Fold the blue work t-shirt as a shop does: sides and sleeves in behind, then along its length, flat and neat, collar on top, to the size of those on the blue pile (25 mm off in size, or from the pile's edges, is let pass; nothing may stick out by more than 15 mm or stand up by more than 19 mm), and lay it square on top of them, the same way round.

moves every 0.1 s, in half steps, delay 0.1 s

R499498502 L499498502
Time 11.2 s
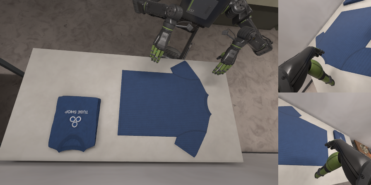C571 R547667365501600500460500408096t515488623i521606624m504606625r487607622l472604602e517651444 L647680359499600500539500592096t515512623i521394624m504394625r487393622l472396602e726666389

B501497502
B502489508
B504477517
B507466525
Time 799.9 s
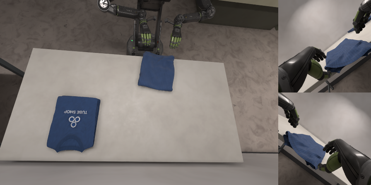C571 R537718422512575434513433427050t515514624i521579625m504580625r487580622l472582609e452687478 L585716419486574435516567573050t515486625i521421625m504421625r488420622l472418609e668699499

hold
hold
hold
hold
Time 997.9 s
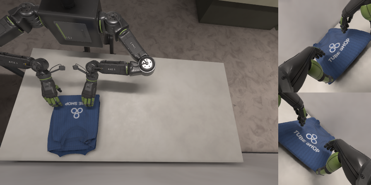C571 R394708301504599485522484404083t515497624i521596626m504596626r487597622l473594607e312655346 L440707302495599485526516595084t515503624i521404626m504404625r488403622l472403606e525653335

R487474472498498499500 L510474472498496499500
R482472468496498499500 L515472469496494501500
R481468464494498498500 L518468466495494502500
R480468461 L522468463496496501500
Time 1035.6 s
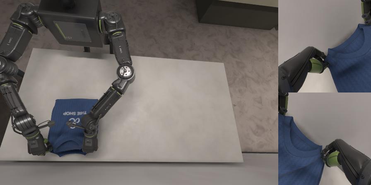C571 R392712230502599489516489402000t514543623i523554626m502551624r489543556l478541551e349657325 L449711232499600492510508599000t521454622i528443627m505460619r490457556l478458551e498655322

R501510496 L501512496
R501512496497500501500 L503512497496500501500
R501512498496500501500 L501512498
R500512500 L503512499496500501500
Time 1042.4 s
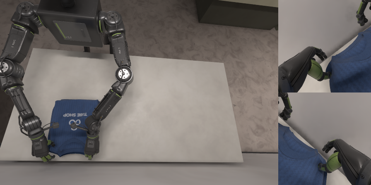C571 R393719224504597477516477404047t515516624i523578625m506577625r490540566l478539559e352662325 L450717226498598480510520597050t515488624i524422626m506423625r490460566l479461559e496660322

Lt500497500
Lt500497500
hold
Rt500501500 Lt500498500
hold
R499496504t500502500 L499496502
R499494504 L501494503
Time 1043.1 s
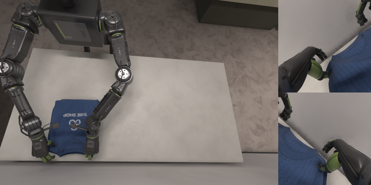C571 R393719224504597477516476404047t515516624i523578625m506577625r490540566l478539559e352662325 L449717226498598480510520597046t515484624i524422626m506423625r490460566l479461559e496660322

R501492504 L501492503
R501490504 L501490504
R501488504t501500500 L499490504
R501488504t500499500 L499488504
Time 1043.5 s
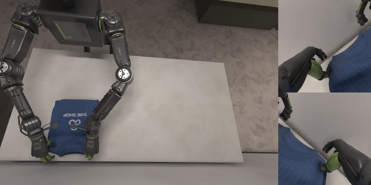C571 R393718224504597477516476404045t515517624i523578625m506577625r490540566l478539559e352661325 L449716226498598480510520597046t515483624i524422626m506423625r490460566l479461559e496659322

R501486504 L501486504
R500484506 L501484504
R500482506 L501484504
R500480506 L501482504499500502500
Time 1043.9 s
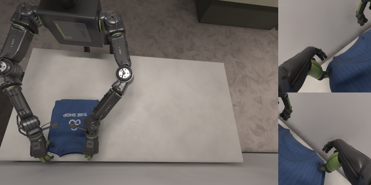C571 R393715224504597477516476404046t515517624i523578625m506577625r490540566l478539559e351660325 L449714226498598480510520597046t515483624i524422626m506423625r490460566l479461559e497658322

R498476506 L500478506
R497474509 L501474509
R495472515500498500500 L500470513500502500500
R491468518e477478505 L500466517500504500500
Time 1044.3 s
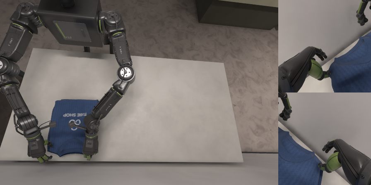C571 R392710225504597477516476404046t515517624i523578625m506577625r490540566l478539559e347657325 L449709227497598479510521597046t515483624i524422626m506423625r490460566l479461559e500656323

R488464523502498501500 L501464522
R488464528502496501500 L500464525500502500500e518476504
R489466532 L501466528500502500500
R486470533502498501500 L501468532500502500500
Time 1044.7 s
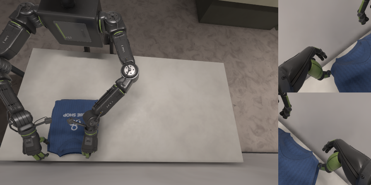C571 R390703230504597477518477405046t515516624i523578625m506577625r490540566l478539559e340652328 L450702232497598479512521597046t515483624i524422626m506423625r490460566l479461559e505651324

R487474542502498501500 L500472542500502500500
R488474553502496501500 L500472553500504500500
R487476567 L499474568
R487480580502498501500 L500476578500502500500
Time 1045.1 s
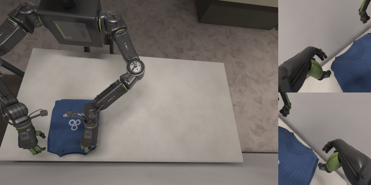C571 R387697240504597478520477405046t515516624i523578625m506577625r490540566l478539559e329649333 L450696242497598479514521597046t515483624i524422626m506423625r490460566l479461559e514648328

R486482588502496501500e442484537 L499480587500502500500e544482526
R487482591 L500482591
R490486590503498499500 L500484591503502499500
R490486588503498499500 L500486589
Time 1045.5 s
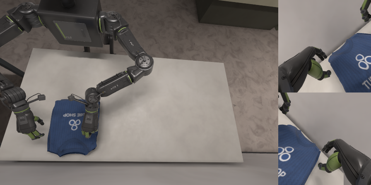C571 R384694259505597478522478405046t515516624i523578625m506577625r490540566l478539559e316647342 L450692261496598479515522596046t515483624i524422626m506423625r490460566l479461559e524645334

R490488581502498501500 L500488583502502501500
R491490573502498501500 L499490574500502500500
R494494547 L500494547500502500500e511494510
L500496517e501494503
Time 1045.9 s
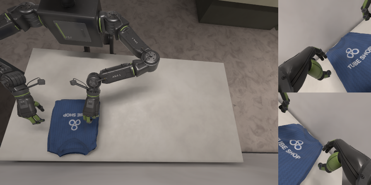C571 R383692275505598479523478405046t515516624i523578625m506577625r490540566l478539559e309646349 L450690278496598479517522596046t515483624i524422626m506423625r490460566l479461559e529645339

Le498496499
hold
R501496503
hold
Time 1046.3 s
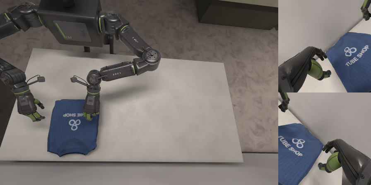C571 R382692276505598479523479405046t515516624i523578625m506577625r490540566l478539559e309647349 L450690278496598479517521596046t515483624i524422626m506423625r490460566l479461559e529644339

Lt509495501i500493500m500497501r500500501
Lt537477495i501476498m500480503r500502510l500501503
Lt552455481i502454487m500455498r497481544l498496523
Lt541439463i502451479m499440484r492432550l490466544
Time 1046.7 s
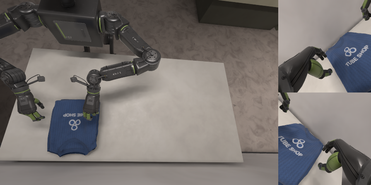C571 R382692276505598479523479405046t515516624i523578625m506577625r490540566l478539559e309647349 L450690278496598479517521596048t541471624i525405625m506409628r490462574l478462562e529644339

Lt506435455i502461475m498453480r493400519l484428530
Lt488456468i501481484r496417487l483427504
Lt484478484i500491491m499490491
Lt491494498m500492492r500489490l498485490
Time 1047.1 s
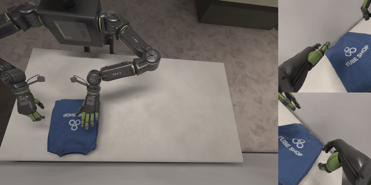C571 R382692276505598479523479405046t515516624i523578625m506577625r490540566l478539559e309647349 L450690278496598479517521596029t562400576i527359599m504354609r483362604l462389596e529644339

Lt496498500r500496496l499492493
Rt509505501i501507500m500503501 Ll499494494
Rt537523495i502524498m500520503r500499512l500500502 Lt499499499
Rt552545481i503546487m499545498r498516541l498504525
